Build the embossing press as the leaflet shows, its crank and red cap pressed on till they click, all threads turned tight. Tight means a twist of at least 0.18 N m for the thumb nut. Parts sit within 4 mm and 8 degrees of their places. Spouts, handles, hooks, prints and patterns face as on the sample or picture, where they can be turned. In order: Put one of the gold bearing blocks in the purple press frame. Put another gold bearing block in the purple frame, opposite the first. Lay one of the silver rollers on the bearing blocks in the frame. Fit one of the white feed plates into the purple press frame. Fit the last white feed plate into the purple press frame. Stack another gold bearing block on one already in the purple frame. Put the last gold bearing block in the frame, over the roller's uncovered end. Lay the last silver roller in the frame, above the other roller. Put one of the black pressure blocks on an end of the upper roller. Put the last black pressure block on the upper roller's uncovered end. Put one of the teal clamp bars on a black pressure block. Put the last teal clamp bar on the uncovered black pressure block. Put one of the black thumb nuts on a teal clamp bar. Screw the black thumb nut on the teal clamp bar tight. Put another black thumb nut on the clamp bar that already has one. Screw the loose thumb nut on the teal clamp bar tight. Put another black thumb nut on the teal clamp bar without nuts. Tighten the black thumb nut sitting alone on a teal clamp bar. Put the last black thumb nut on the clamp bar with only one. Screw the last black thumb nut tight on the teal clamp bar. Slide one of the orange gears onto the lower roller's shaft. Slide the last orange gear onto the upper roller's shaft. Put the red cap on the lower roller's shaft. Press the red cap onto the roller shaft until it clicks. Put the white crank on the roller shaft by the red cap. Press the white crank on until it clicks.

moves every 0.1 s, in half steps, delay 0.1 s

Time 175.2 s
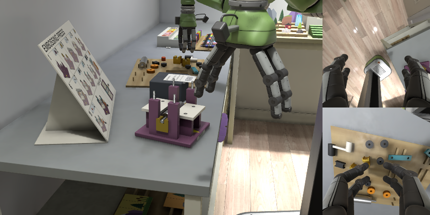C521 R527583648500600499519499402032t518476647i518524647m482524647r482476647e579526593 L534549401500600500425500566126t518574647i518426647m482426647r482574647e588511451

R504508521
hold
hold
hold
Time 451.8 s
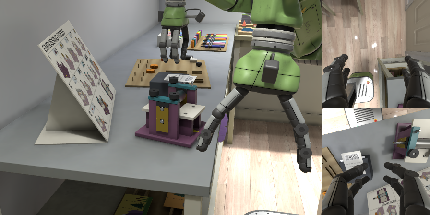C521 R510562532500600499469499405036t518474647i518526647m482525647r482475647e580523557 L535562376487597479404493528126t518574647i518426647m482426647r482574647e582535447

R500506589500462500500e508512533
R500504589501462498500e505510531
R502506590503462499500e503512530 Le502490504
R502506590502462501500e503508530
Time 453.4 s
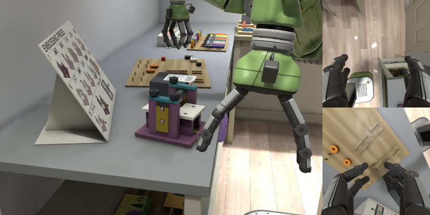C521 R516567607500600500575500433036t518474647i518526647m482525647r482475647e586528583 L535562376487597479404493528126t518574647i518426647m482426647r482574647e582534447

R544512578502460501500
R544518578502462501500
R544526578501462498500
R541532579501462498500
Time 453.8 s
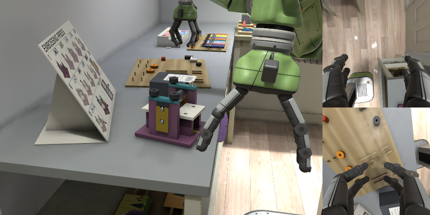C521 R526572626500600499592499461036t518474647i518526647m482525647r482475647e590528588 L535562376487597479404493528126t518574647i518426647m482426647r482574647e582534447

R541536579502462501500
R542538577502462501500
R542540577502462501500
R541538576502464501500
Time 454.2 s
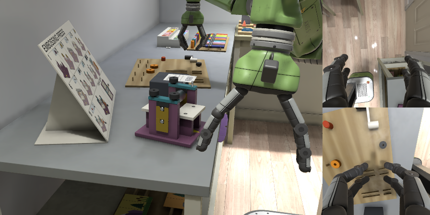C521 R534579641500600499599500486036t518474647i518526647m482525647r482475647e592531593 L535562376487597479404493528126t518574647i518426647m482426647r482574647e582534447

R539536568502466501500
R527526549503476499500
R517516529501486498500
R508506514
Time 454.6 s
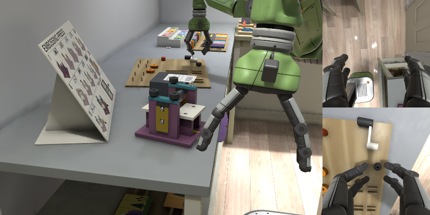C521 R541586654501600500600499508036t518474647i518526647m482525647r482475647e592532598 L535562377487597479404493528126t518574647i518426647m482426647r482574647e582534447

R503502502502498501500
hold
R503498499
R502498501e500490500
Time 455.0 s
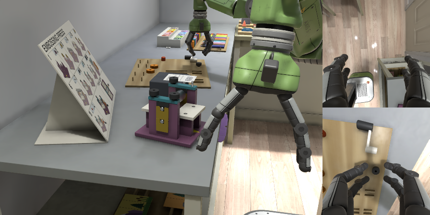C521 R541587655500600500600500510036t518474647i518526647m482525647r482475647e593532598 L535562376487597479404493528126t518574647i518426647m482426647r482574647e582534447

R500506500
R500516500
R501528498
R500534500499502502500
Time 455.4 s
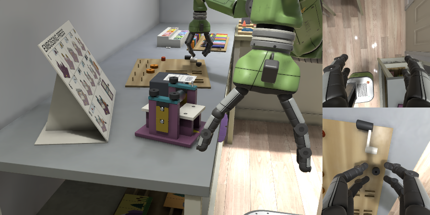C521 R541589655500600500600499510036t518474647i518526647m482525647r482475647e593533598 L535562376487597479404493528126t518574647i518426647m482426647r482574647e582534448

R501536498
R502530501
R503522499
R503512499
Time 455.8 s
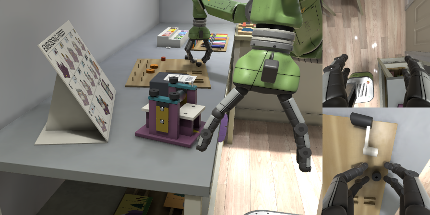C521 R541597655500600499600500509036t518474647i518526647m482525647r482475647e593536598 L535562376487597479404493528126t518574647i518426647m482426647r482574647e582534448

hold
hold
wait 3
R500500500
hold
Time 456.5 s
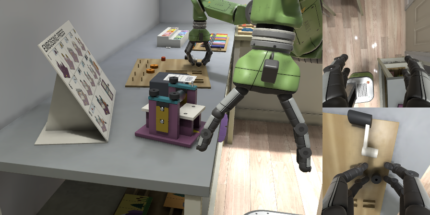C521 R541598655500600500600500509036t518474647i518526647m482525647r482475647e593536598 L535562376487597479404493528126t518574647i518426647m482426647r482574647e582534448

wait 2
Rm500494500r500506500
hold
Rm500494500r500506500
Rm500496500r500504500
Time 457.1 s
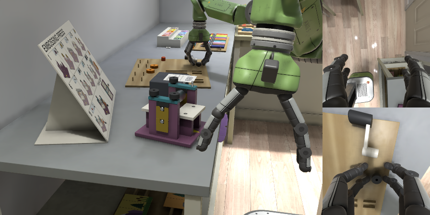C521 R541598655500600500600500509036t518474647i518526647m482521647r482479647e593536598 L535562376487597479404493528126t518574647i518426647m482426647r482574647e582534448

hold
Rm500496499r500504499
Rm500494499r500505499
Rm500493498r500507498
Rm500492498r500508498
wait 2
R501484498
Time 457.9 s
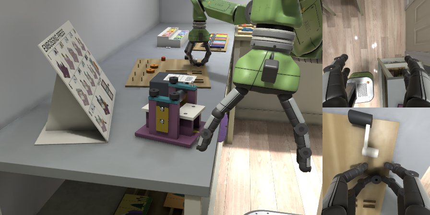C521 R541598655500600500600500509036t518474647i518526647m482519647r482481647e593536598 L535562376487597479404493528126t518574647i518426647m482426647r482574647e582534448

R501468498500498500500
R498448492500496500500
R494434480500492500500
R484434457500482500500
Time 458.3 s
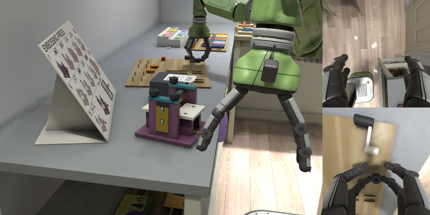C521 R540588653500600500599500512036t518474647i518526647m482519647r482481647e593532597 L535562377487597479404493528126t518574647i518426647m482426647r482574647e582534448

R474442438500472500500
R467450424500466500500
R461454418498464499500
R453456416498464499500
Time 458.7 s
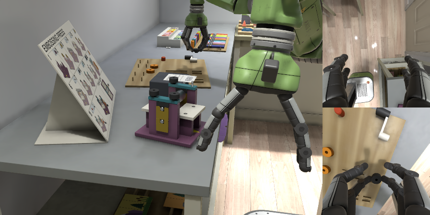C521 R534577639499600501595500532036t518474647i518526647m482519647r482481647e593527590 L535562376487597479404493528126t518574647i518426647m482426647r482574647e582534448

R446458419498464499500
R448464420498464499500
R451470419497464501500
R456478418499464502500
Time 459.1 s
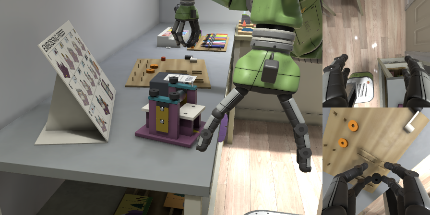C521 R522569621500600500582500557036t518474647i518526647m482519647r482481647e588525585 L535562376487597479404493528126t518574647i518426647m482426647r482574647e582534448

R463484417499464502500
R469490416497464501500
R475492417498464499500
R482492417500464500500
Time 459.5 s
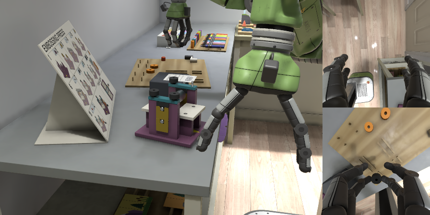C521 R514566602500600500564500577036t518474647i518526647m482519647r482481647e584524579 L535562376487597479404493528126t518574647i518426647m482426647r482574647e582534448

R486490415499464502500
R489490414497464501500
R492492413497464501500
R492492413500464500500
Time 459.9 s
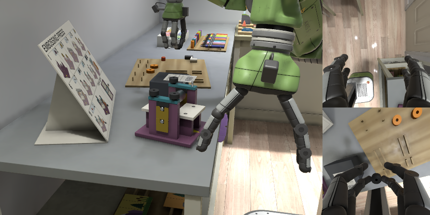C521 R510564581500600500537500593036t518474647i518526647m482519647r482481647e584525573 L535562376487597479404493528126t518574647i518426647m482426647r482574647e582534448

R492492413500464500500
R496492414497462501500
R501492414497464501500
R506492413498464499500
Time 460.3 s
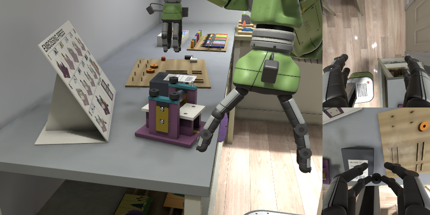C521 R509562561500600500510500600036t518474647i518526647m482519647r482481647e582524567 L535562376487597479404493528126t518574647i518426647m482426647r482574647e582534448

R510492413500464500500
R508490414499464502500
R502490412497464501500
R496492414498464499500
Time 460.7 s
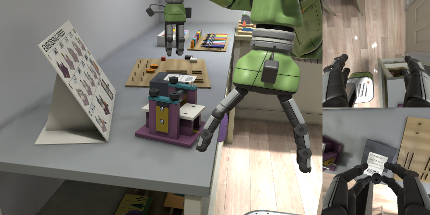C521 R510561544500600500485500599036t518474647i518526647m482519647r482481647e581522560 L535562376487597479404493528126t518574647i518426647m482426647r482574647e582534448

R496492414498464499500
R504494412497464501500
R516498412499464502500
R529502410499464502500
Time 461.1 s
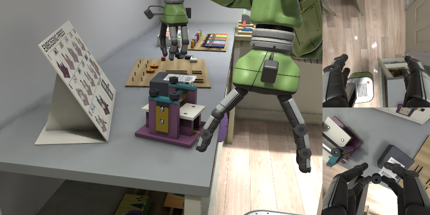C521 R510560524501600500459500591036t518474647i518526647m482519647r482481647e578520551 L535562376487597479404493528126t518574647i518426647m482426647r482574647e582534448

R533502410497464501500
R529506410497464501500
R521506410499464502500
R518508415500466500500e493488458
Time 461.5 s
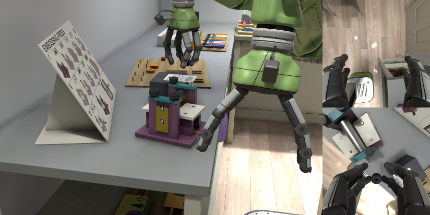C521 R516561504500600500435500576036t518474647i518526647m482519647r482481647e579519542 L535562376487597479404493528126t518574647i518426647m482426647r482574647e582534448

R512508426498470499500
R508510449497478501500
R507510474497488501500
R505504491
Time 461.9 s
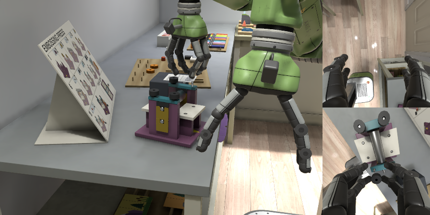C521 R518564490501600501422500562036t518474647i518526647m482519647r482481647e577518536 L535562376487597479404493528126t518574647i518426647m482426647r482574647e582534448

R503498499
R502498501499500502500
R502498501
hold
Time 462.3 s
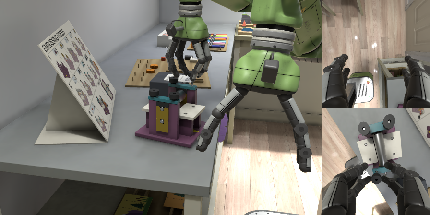C521 R518564489500600500421500561036t518474647i518526647m482519647r482481647e577518536 L535562376487597479404493528126t518574647i518426647m482426647r482574647e582534448

R502500504
R502504504
R502508504
R503510502500498500500
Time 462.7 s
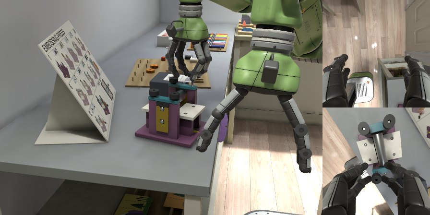C521 R518565489500600500421500561036t518474647i518526647m482519647r482481647e577519536 L535562376487597479404493528126t518574647i518426647m482426647r482574647e582534448

R503514502
R503518502
R503516502
R502510501
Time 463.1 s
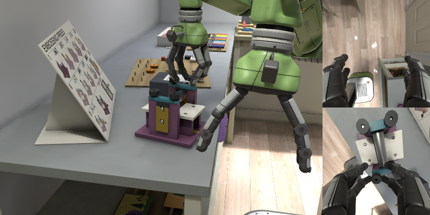C521 R519568489500600500420500560036t518474647i518526647m482519647r482481647e578521536 L535562376487597479404493528126t518574647i518426647m482426647r482574647e582534448

R502504501
hold
hold
Rm500499500r500501500
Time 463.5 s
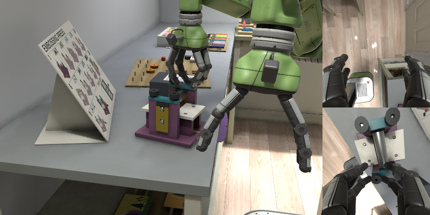C521 R519569489500600500420500560036t518474647i518526647m482519648r482480648e578522536 L535562376487597479404493528126t518574647i518426647m482426647r482574647e582534448

Rm500499500
Rm500501500r500499500
R504500505t500501500i500499500m500500499
R506500509t500502500i500498500m500499500
R511502513i500497500m500499500r500501500
R516502516i500498500
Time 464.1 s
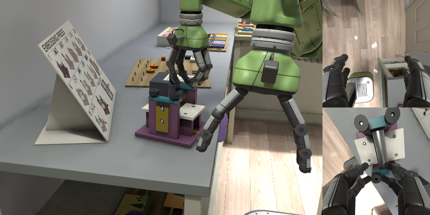C521 R520570491500600500420500560032t518476647i518524647m482519647r482480648e579522538 L535562376487597479404493528126t518574647i518426647m482426647r482574647e582534448

R514502515
R512500512m500504500r500496500
R506500506m500504499r500496499
Rt500501500
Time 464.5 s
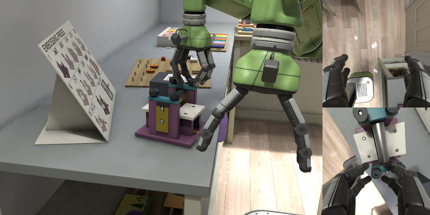C521 R521570493500600500420500560031t518476647i518524647m482522647r482478647e581524539 L535562376487597479404493528126t518574647i518426647m482426647r482574647e582534448

hold
R503498502
hold
Rt500503500i500497500m500497500r500503500
Rt500506500i500495500m500495500r500505500
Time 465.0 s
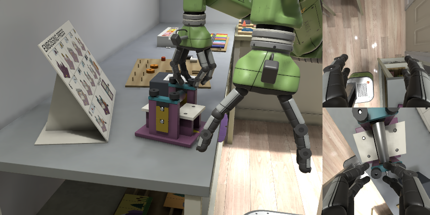C521 R521570493500600500420500560028t518479647i518522647m482522646r482478647e581523540 L535562376487597479404493528126t518574647i518426647m482426647r482574647e582534448

Ri500495500
Rt500506500i500495500m500495500r500505500
Rt500506500i500495500m500495500r500505500
Rt500506500i500495500m500495500r500505500
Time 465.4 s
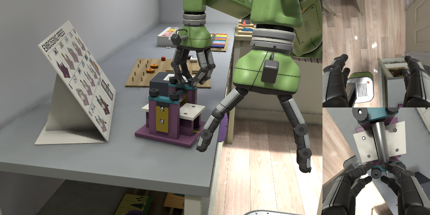C521 R521570493500600500420500560016t518485647i518517647m482517646r482483647e581523539 L535562376487597479404493528126t518574647i518426647m482426647r482574647e582534448

Rt500506500i500495500m500495500r500505500
Rt500506500i500495500m500495500r500505500
Rt500506500i500495500m500495500r500505500
Rt500505500i500494500m500495500r500505500
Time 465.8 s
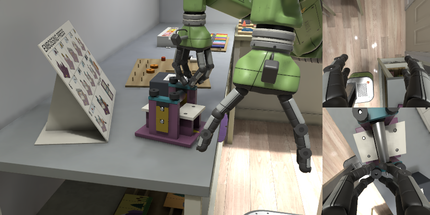C521 R521570493500600500420500560003t518493647i518511647m482511647r482489647e581523539 L535562376487597479404493528126t518574647i518426647m482426647r482574647e582534448

Ri500494500m500495500r500505500
Ri500494500m500495500r500505500
Rt500507496i500491496m500492496r500508496
Rt500520489i500475485m500475485r500525485
Rt500530480i500462471m500462472r500538472
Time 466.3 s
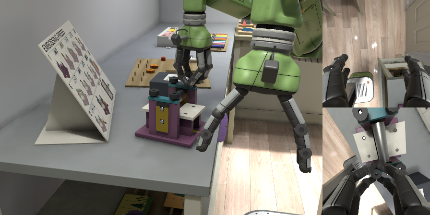C521 R521570493500600500420500560000t519495647i518507647m482507646r482493646e581523539 L535562376487597479404493528126t518574647i518426647m482426647r482574647e582534448

Rt500532477i500458466m500460468r500541468
Rr500539469
Rm500461469
Rt499530478
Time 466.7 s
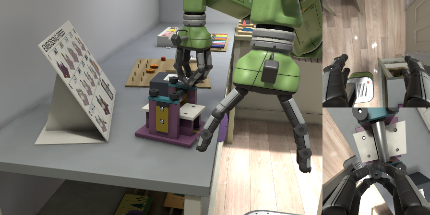C521 R522570493500600500420500560000t519497646i518506646m482505645r482496645e581524540 L535562376487597479404493528126t518574647i518426647m482426647r482574647e582534448

hold
R502496501500508500500m500462470
R502496501500546500500r500537471
R502498501500584500500
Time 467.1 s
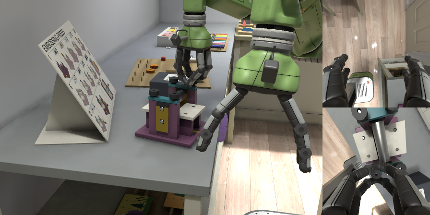C521 R522570493500600500430500572000t519497646i518506646m482504645r482497644e581524539 L535562376487597479404493528126t518574647i518426647m482426647r482574647e582534448

R502498501500602500500
R502496501502606501500
R502496501502606501500
R502498501500606500500
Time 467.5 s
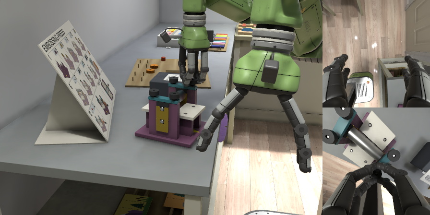C521 R522570493500600500501500600000t519497646i518506646m482504645r482498644e580529539 L535562376487597479404493528126t518574647i518426647m482426647r482574647e582534448

R501498503500606500500e495506497
R501496503500606500500t500530479m500461469e497498498
R502496501500606500500e498496499
R503496502500606500500e498498499
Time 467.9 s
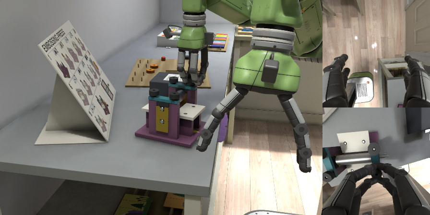C521 R521570493500600500565500576000t519497646i518506646m482505645r482498644e579530538 L535562376487597479404493528126t518574647i518426647m482426647r482574647e582534448

R503498502500606500500e499498497
R502498501502606501500e499496497
R503496502502608501500m500460468e498496496
R503496502500608500500e498498499
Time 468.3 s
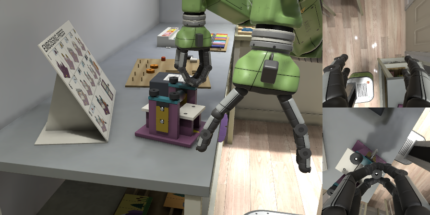C521 R521570493500600501600500506000t519497646i518506646m482505646r482499643e580530538 L535562376487597479404493528126t518574647i518426647m482426647r482574647e582533448

R502498501500606500500r500535472e498498499
R503496502500606500500e498498499
R504496500499606502500e498500499
R503498499499608502500e498498499
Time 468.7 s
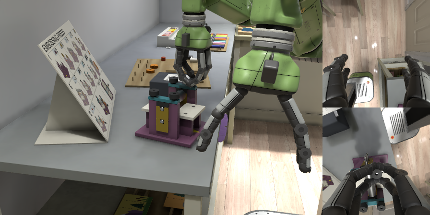C521 R521570493500600500573500432000t519497646i518506646m482505646r482499643e580530538 L535562376487597479404493528126t518574647i518426647m482426647r482574647e582533448

R502496501500606500500e497496498
R502496501500606500500e495498497
R503496499500608500500e497500498
R503496499500606500500e498498499
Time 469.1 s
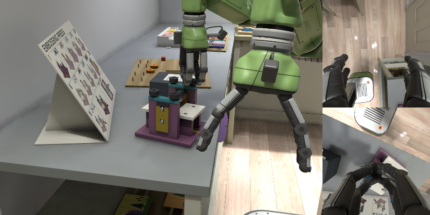C521 R521570493500600500502500400000t519497646i518506646m482506646r482499643e579530538 L535562376487597479404493528126t518574647i518426647m482426647r482574647e582534448

R502496501499606502500e498498499
R502496501499606502500e498500499
R502496501500606500500m500460467e497500498
R502496501500608500500e497498498
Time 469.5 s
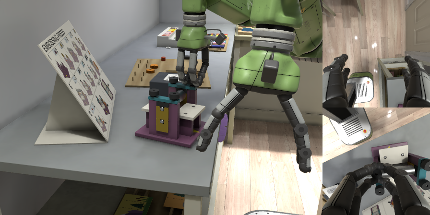C521 R522570493500600500429500429000t519497646i518506646m482506646r482499643e579530538 L535562376487597479404493528126t518574647i518426647m482426647r482574647e582534448

R500496500499606502500
R500496500499606502500e497512498
R502496501500606500500
R502496501500600500500
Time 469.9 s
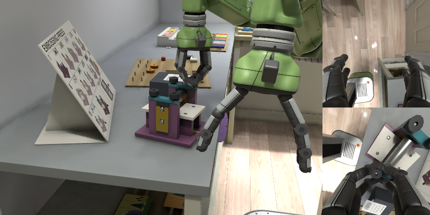C521 R522570493500600500400500502000t519497646i518506646m482506646r482499643e579532538 L535562376487597479404493528126t518574647i518426647m482426647r482574647e582534448

R500496500500562500500
R502496501499522502500
hold
hold
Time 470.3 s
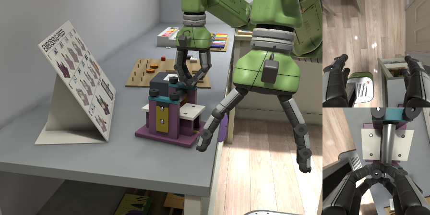C521 R522570493500600499408500540000t519497646i518506646m482507647r482499643e579534538 L535562376487597479404493528126t518574647i518426647m482426647r482574647e582534448

Rt499527481i500461471m500461470r500531476
Rt499520487i500470480m500471480r500523485
Rt499504496i500489493m500489493r500504497
Rt500492500i500504500m500504500r500490503
Rt500492501i500507501m500506501r500489504
Ri500506501m500509502r500488504
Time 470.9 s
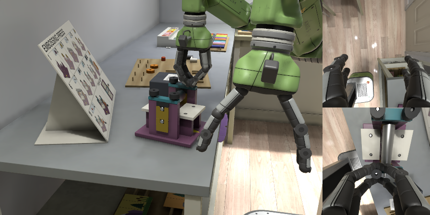C521 R521570493500600499408500539000t519492645i518507645m482506645r482496644e579534538 L535562376487597479404493528126t518574647i518426647m482426647r482574647e582534448

Ri500505501m500507502r500490503
Ri500502500m500503500r500493501
R502500501501492498500m500500499r500499500
R501500503500454500500m500499500r500502500
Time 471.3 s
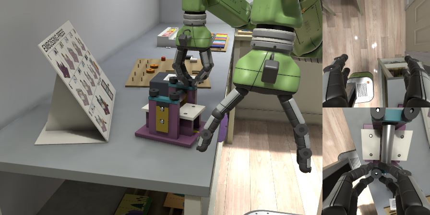C521 R522570492500600500408500538009t519488647i518513647m482513647r482485647e579534538 L535562376487597479404493528126t518574647i518426647m482426647r482574647e582534448

R501498503500414500500
R503500502500394500500
R503498502500390500500r500501499
R503498502500390500500
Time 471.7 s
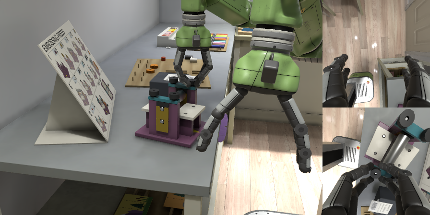C521 R521570493500600500403500475009t519488647i518513646m482513647r482487647e579530538 L535562376487597479404493528126t518574647i518426647m482426647r482574647e582534448

R503498502500392500500
R502500501500392500500
R502498501500392500500
R502498501500392500500
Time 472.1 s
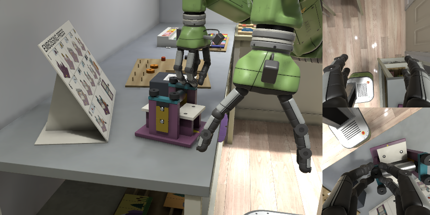C521 R521570493500600500452500412009t519488647i518513646m482513647r482488646e580526539 L535562376487597479404493528126t518574647i518426647m482426647r482574647e582534448

R503498502500390500500
R503498502500390500500
R503498502500390500500
R503500502500392500500
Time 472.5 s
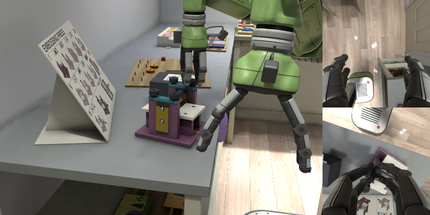C521 R521570493500600501533500406009t519488647i518513646m482513647r482488646e581522539 L535562376487597479404493528126t518574647i518426647m482426647r482574647e582534448

R502500501500392500500
R502498501500390500500e498496499
R502498501500390500500e498504499
R503498502500392500500
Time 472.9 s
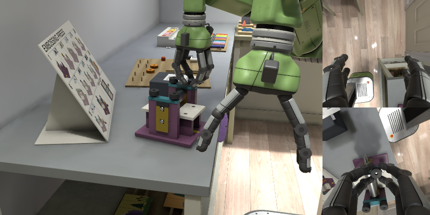C521 R521570493500600501592500460009t519488647i518513646m482513647r482488646e581521540 L535562376487597479404493528126t518574647i518426647m482426647r482574647e582534448

R503498502500390500500
R503498502500390500500
R502498501498390499500
R502498501500392500500
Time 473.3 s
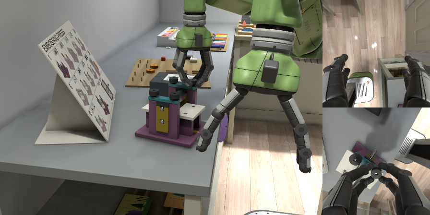C521 R521570493500600501591500540009t519488647i518513646m482513647r482488646e582517540 L535562376487597479404493528126t518574647i518426647m482426647r482574647e582534448

R502498501499392502500
R503498502500390500500
R503498502500390500500
R502498501500390500500
